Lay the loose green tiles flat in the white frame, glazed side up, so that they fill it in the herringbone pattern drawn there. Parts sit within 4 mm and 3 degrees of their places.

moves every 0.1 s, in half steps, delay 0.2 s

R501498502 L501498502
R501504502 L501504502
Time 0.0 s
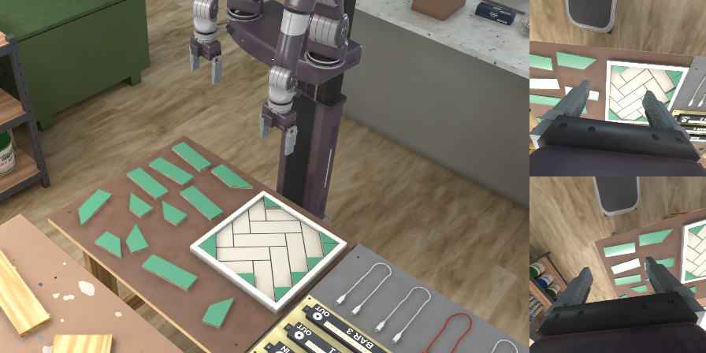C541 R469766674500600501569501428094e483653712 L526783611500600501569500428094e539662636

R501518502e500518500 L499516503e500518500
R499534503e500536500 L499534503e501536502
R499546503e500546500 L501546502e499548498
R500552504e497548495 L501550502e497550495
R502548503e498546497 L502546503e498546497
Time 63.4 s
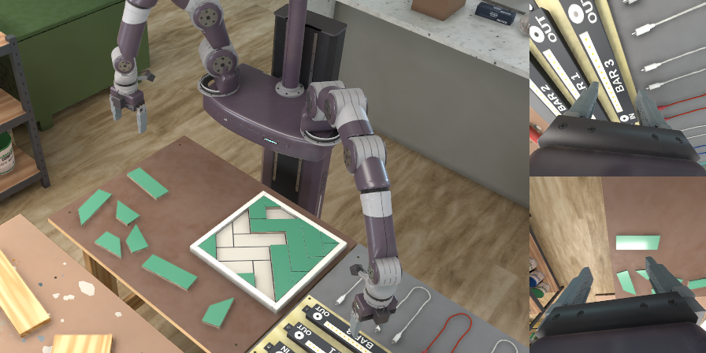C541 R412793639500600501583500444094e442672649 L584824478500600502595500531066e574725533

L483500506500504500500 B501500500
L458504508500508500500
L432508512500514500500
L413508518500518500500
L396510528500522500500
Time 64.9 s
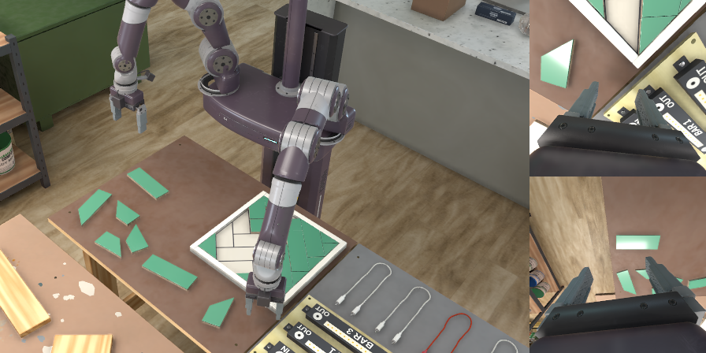C541 R412793639500600500583500444094e441672648 L516831494501600501598499482066e534723538

L404520523501520502500
L434520516501514502500
L459514509501508502500
L480506504499504503500
L492502503
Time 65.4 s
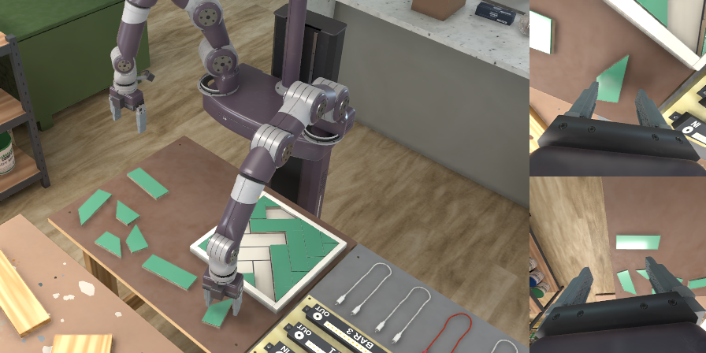C541 R412793639500600500583500444094e441672648 L492835500502600501594499465066e519730542

hold
hold
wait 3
L504498501
hold
hold
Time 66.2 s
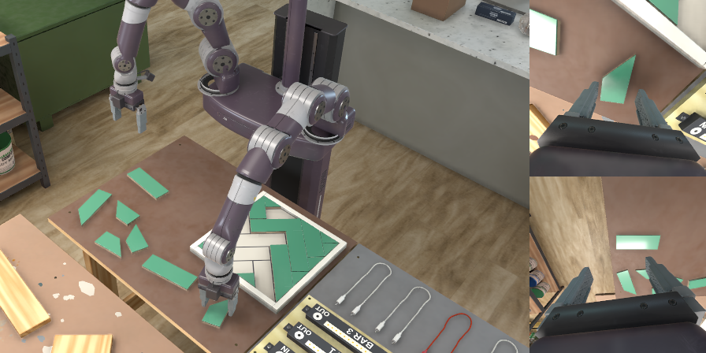C541 R412793639500600500583500444094e441672648 L490836500501600501593500464066e517731543

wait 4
L496508501
L492520503500498500500
L492526503
L496524499500498500500
L498518501
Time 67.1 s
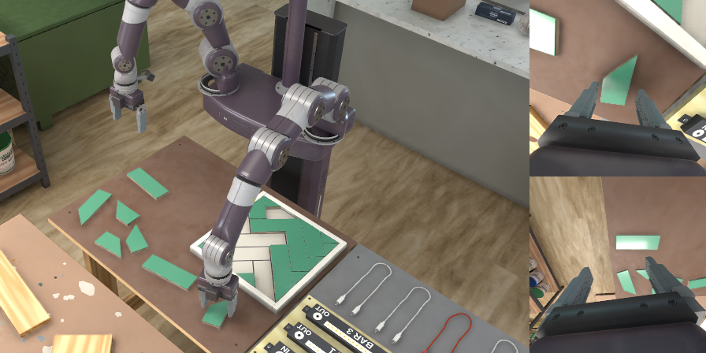C541 R412793639500600500583500444094e441672648 L489838500501600501593500465066e517734543

L501512502
hold
hold
L503498501500500500481
hold
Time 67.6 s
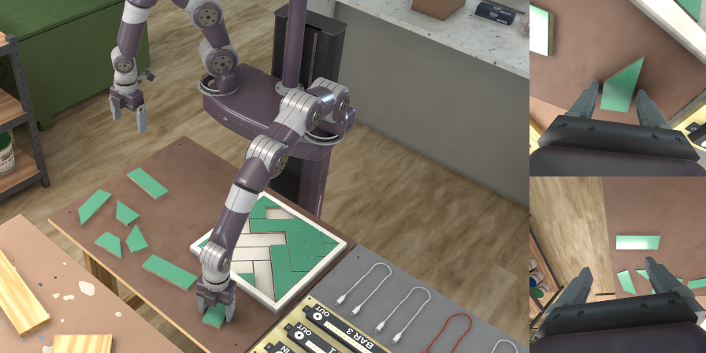C541 R412793639500600500583500444094e441672648 L488842500501600501594499465066e516738543

hold
hold
L500498500498500501494
hold
hold
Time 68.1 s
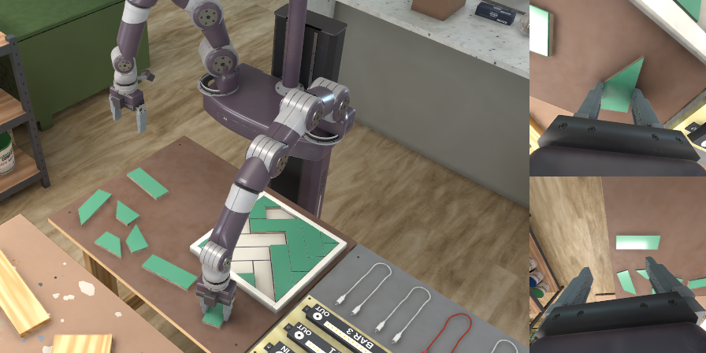C541 R412793639500600500583500444094e441672648 L488842500501600501594499465051e516738543

hold
L503488501501500502500
L503474503501498502500
L504458507500490500500
L507450515500480500500
L510448524500468500500
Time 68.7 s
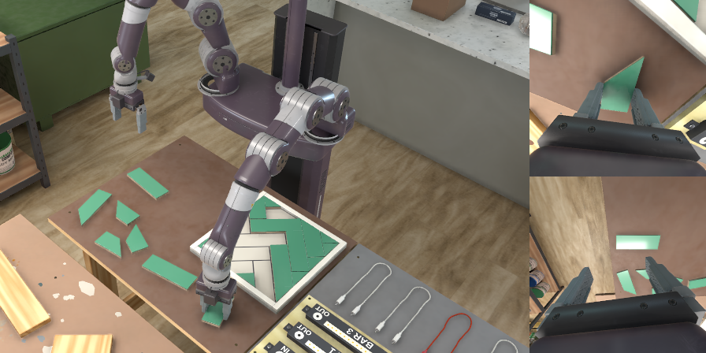C541 R412793639500600500583500444094e441672648 L488840500500600501594500466051e516736543

L513456534502456499500
L516472541502444499500
L517488545502436499500
L518498547500434500500
L520500546500432500500
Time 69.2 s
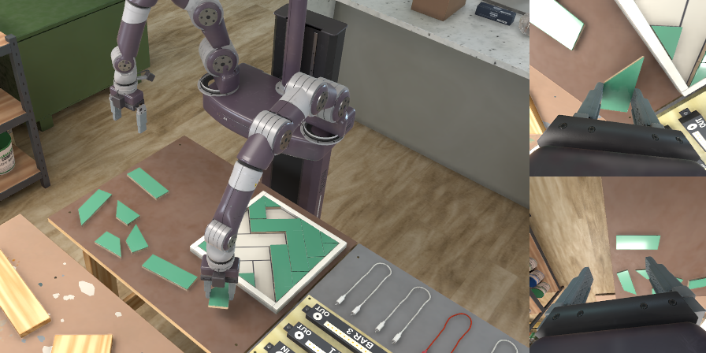C541 R412793639500600500583500444094e441672648 L491829507500600500600500499051e517721546

L520498546500432500500
L518498547502432499500
L518498547502434499500
L518498547500434500500
L520498546500434500500
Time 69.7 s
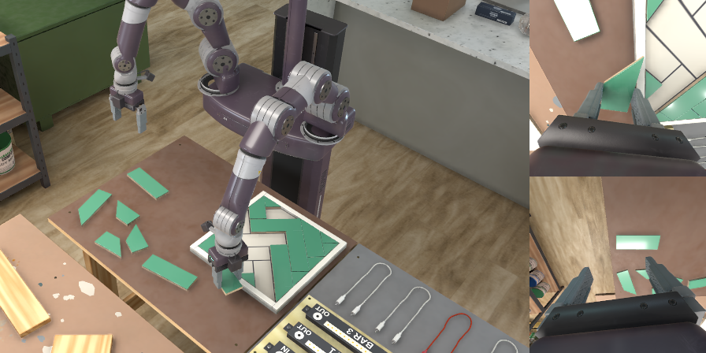C541 R412793639500600500583500444094e441672648 L495829519500600500582499557051e518715551

L520500546500432500500
L518502547500432500500
L518504547500434500500
L516512541500440500500
L513520534502450499500
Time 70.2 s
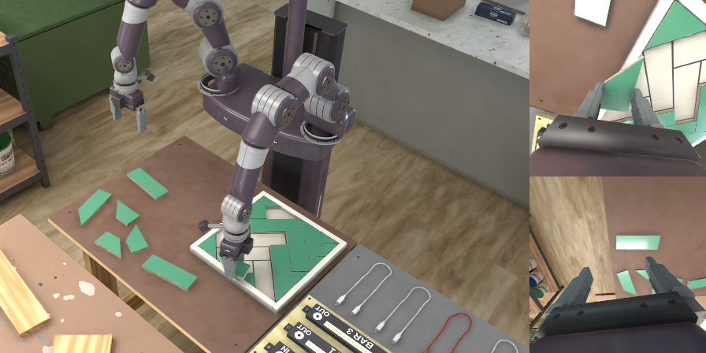C541 R412793639500600500583500444094e441673648 L499829531500600500534500594051e518710556

L511520526502464499500
L508514516500478500500
L505508509498488501500
hold
hold
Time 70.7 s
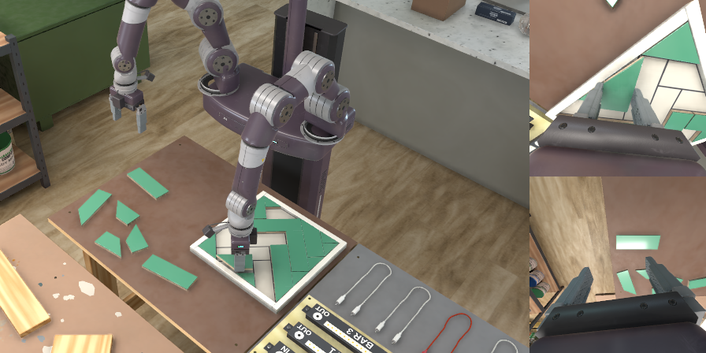C541 R412793639500600500583500444094e441673648 L502834539501600501494499600051e517711557

hold
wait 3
L503500501
L505502503
L505504503
L504508501
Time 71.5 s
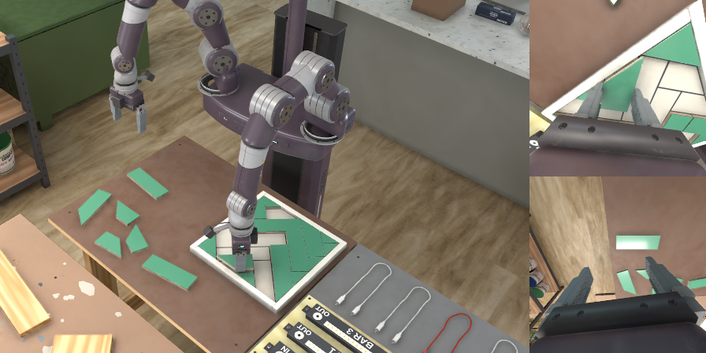C541 R412793639500600500583500444094e441673648 L502834539501600500492500600051e517712557

L503508501
L503508501
L502506499
L501504497
L499502498
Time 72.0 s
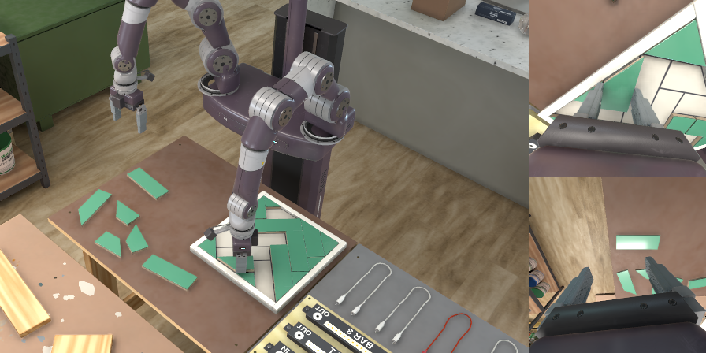C541 R412793639500600500583500444094e441673648 L503837539501600500492500600051e517713557

hold
hold
L502498499
hold
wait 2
L503498501500500500510
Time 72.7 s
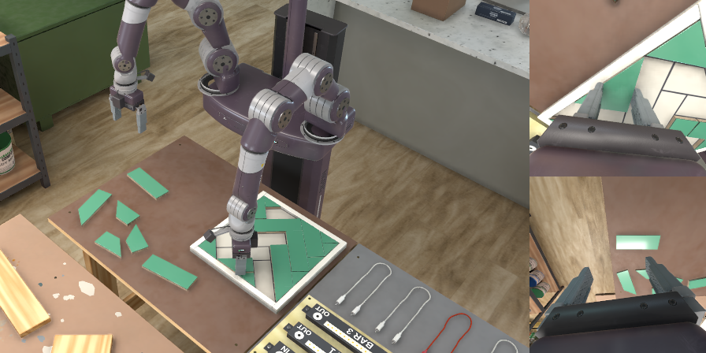C541 R412793639500600500583500444094e441673648 L503838539501600500492500600051e517714556

L503498501500500500504
hold
hold
hold
hold
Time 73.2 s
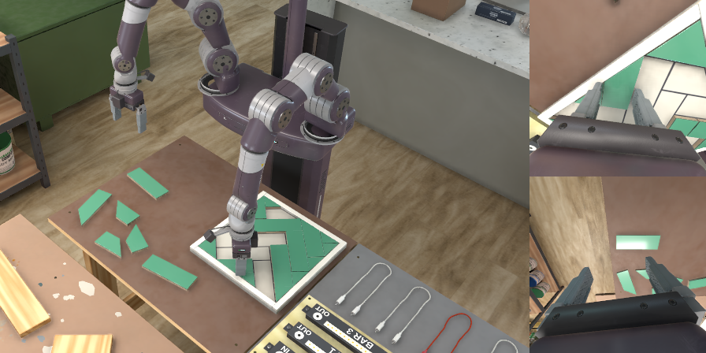C541 R412793639500600500583500444094e441673648 L503838539501600500492500600055e517714556

R495508491 L501488502501500502500
R489522478500498500472 L503474501501500502511
R479538461500496500500 L517460501
R470552449500494500500 L534454501
R462566435500492500500 L558450504
R456574426498490501500 L582448505
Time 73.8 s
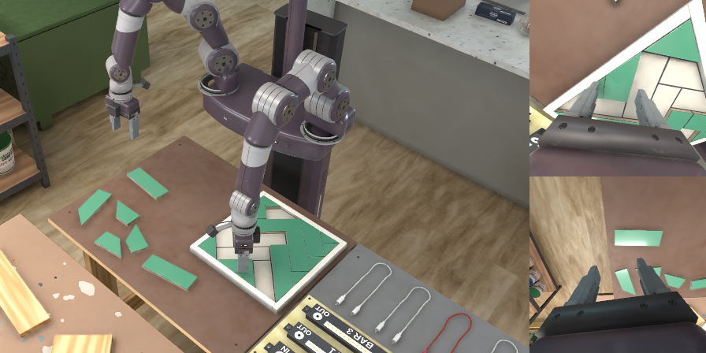C541 R409799633501600501584500446066e436677644 L505832539500600500492500600066e519710557

R454574425499490503500 L601440505
R453576423499492503500 L614430506
R454576425499492503500 L618424507
R456576424498492501500 L621422508
R458568432496492501500 L620422507
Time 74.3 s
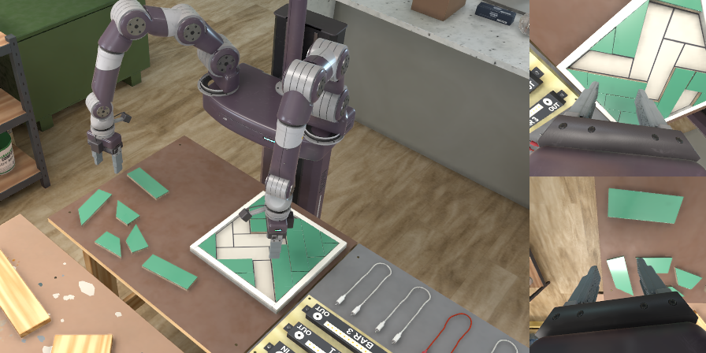C541 R397819614501600502588500452066e423696629 L528816540499600500492500600066e535694560

R464556442497492503500 L620426507
R473538458 L621454508
R485524473499498503500 L621482508
R491512486 L621498508
L620496506
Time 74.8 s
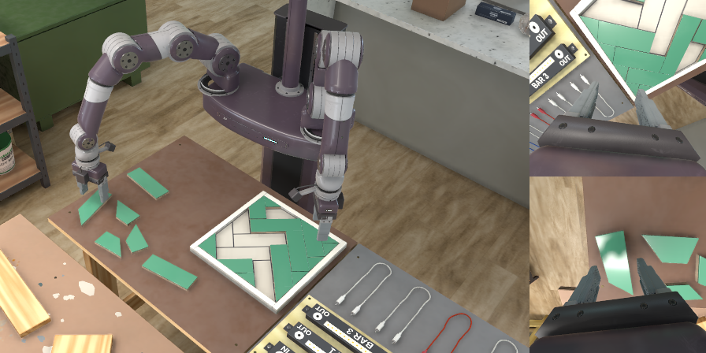C541 R387834600501600501591500458066e417716619 L558800542498600500492500600066e557679570

L609482506499500496500
R501498502 L593468507
L566468508
L543478503
L523488501
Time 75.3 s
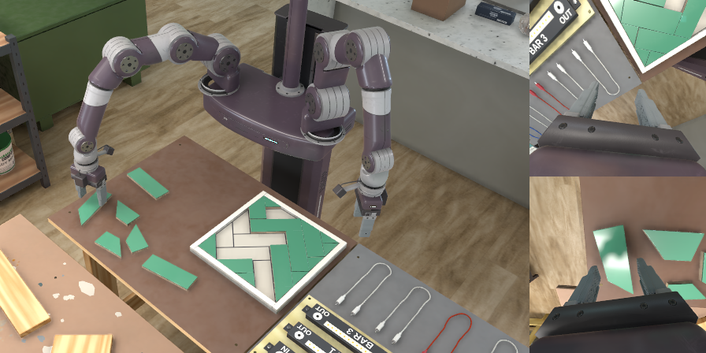C541 R387835598500600501591500458066e417719618 L585795543499600500492500600066e572678574

hold
hold
hold
hold
hold
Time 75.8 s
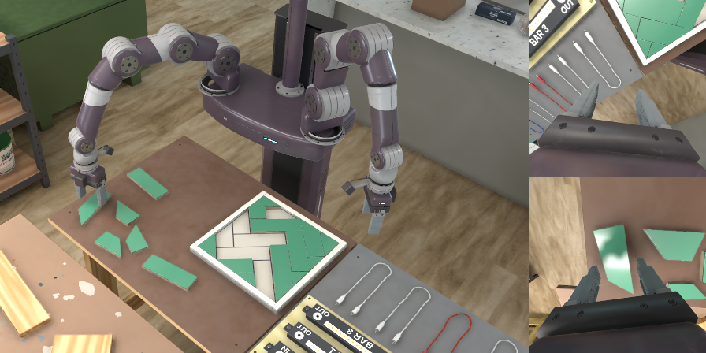C541 R386836598500600501591500458066e417719618 L589794543500600500493500600066e573676576

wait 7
R497510503
R495520504
R497524503
R499522503
R501518504
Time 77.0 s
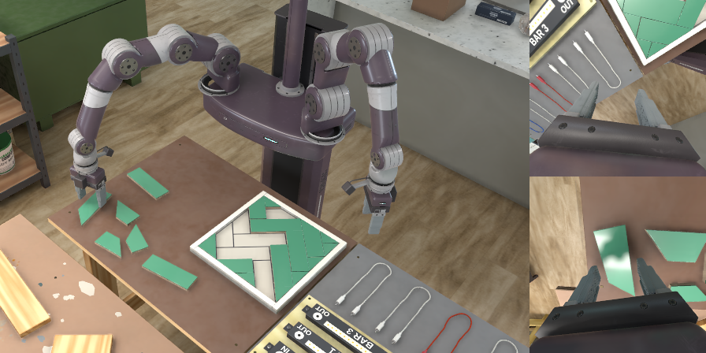C541 R386838598500600501591500458066e416721618 L589794543500600500492500600066e573676576

R501510502
hold
hold
R501498502500498500481
hold
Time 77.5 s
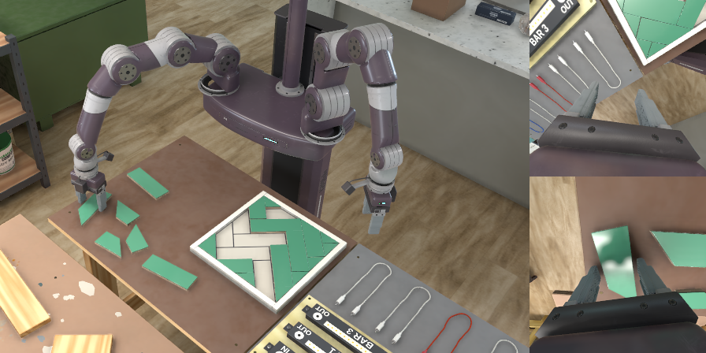C541 R386842599500600501591500458066e415725617 L589793543500600500492500600066e573676576

R500500500500500500500
hold
hold
R501498502500500500494
hold
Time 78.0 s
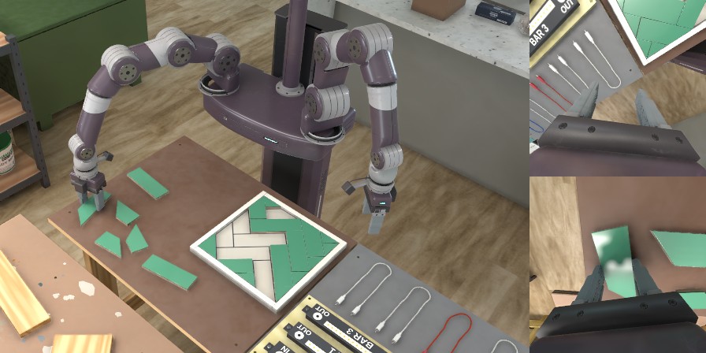C541 R385842598501600501591500458051e415725617 L589794543500600500492500600066e573676576

hold
R503488501
R504474501
R517458494500498500500
R535450484500496500500
R558450472500494500500
R580456461500492500500
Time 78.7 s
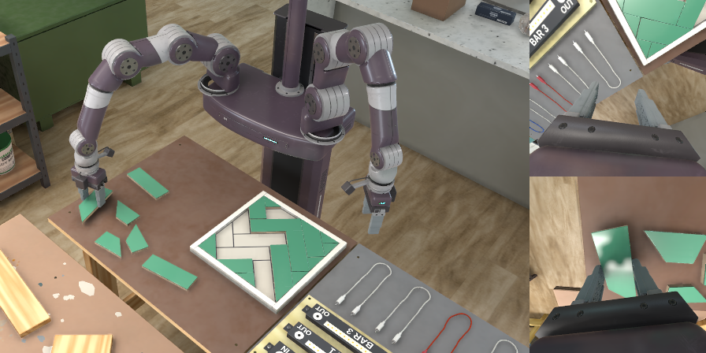C541 R389835597500600501591500459051e418717616 L589793543500600500492500600066e573676576

R600474452499490498500
R611488446499488498500 L501500502
R616498445499486498500
R618498444499486498500
R619500446499488498500 L501498502
